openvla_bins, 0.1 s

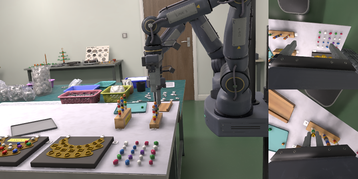R 113 58 1396, 8 98 20, 40 16 -90, 14. L 82 -15 1090, 8 97 21, -20 22 -95, 110. Base. Camera 1297, -8 -97 -21

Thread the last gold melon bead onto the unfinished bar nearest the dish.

128 132 129 128 128 128 0 128 128 128 128 128 128 255 128 128 128
